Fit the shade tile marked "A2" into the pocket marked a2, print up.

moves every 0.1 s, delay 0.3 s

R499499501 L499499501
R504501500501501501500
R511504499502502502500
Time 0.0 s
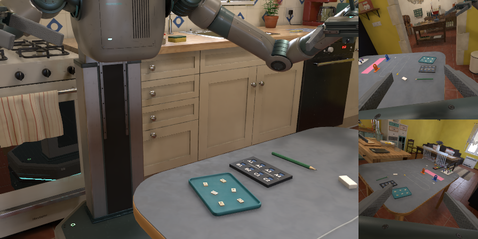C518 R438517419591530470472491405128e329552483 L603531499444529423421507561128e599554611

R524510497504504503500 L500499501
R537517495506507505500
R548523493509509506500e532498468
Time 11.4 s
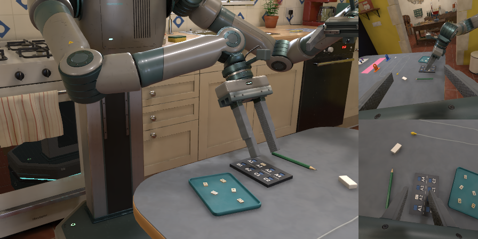C518 R549579444530584455417500445050e447540457 L604531499443529423421507561128e599554611

R494467509e502469491
R495479505501500500500e501476493
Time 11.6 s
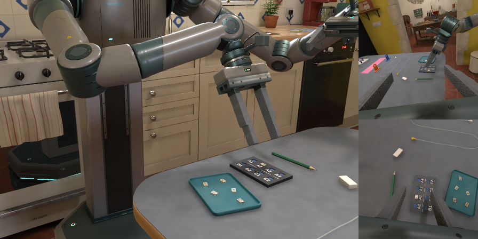C518 R549571445530584454417500445060e448534455 L604531499443529423421507561128e599554611

R496488503e500487496
hold
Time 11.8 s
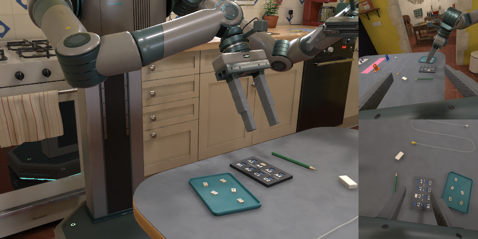C518 R548565447530584454417500445060e448529453 L604531500443529423421507561128e599554611

hold
hold
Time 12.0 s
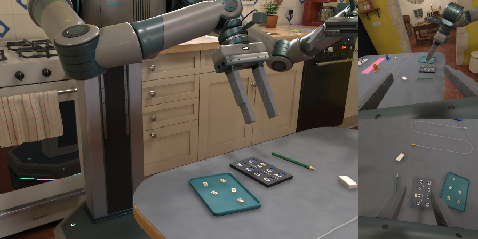C518 R547563447530584455417500445060e448526452 L604531499443529423421507561128e599554611

hold
hold
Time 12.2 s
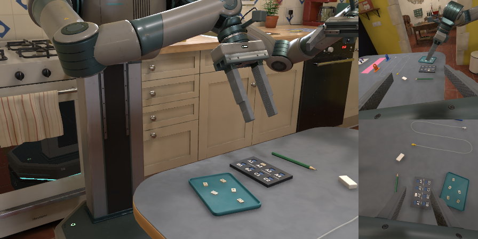C518 R547563447530584455417500444060e447525452 L604531499443529423421507561128e599554611

hold
hold
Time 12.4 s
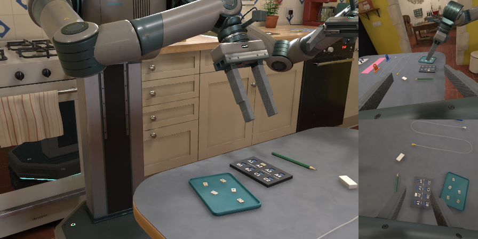C518 R547563447530584455417500444060e447525452 L604531499443529423421507561128e599554611

hold
hold
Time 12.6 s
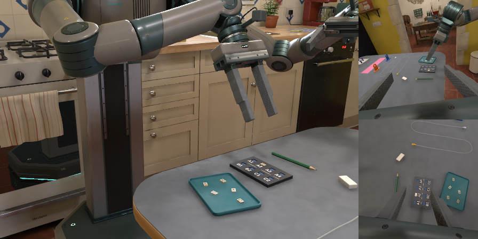C518 R547563447530584455417500444060e448525452 L604531499443529423421507561128e599554611

hold
hold
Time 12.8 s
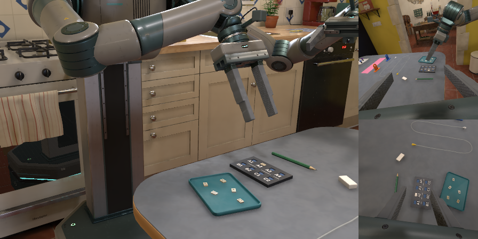C518 R547563447530584455417500444060e448525452 L604531499443529423421507561128e599554611

hold
hold
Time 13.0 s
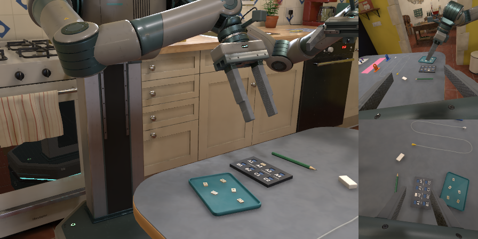C518 R547563447530584455417500444060e448525452 L604531499443529423421507561128e599554611

done
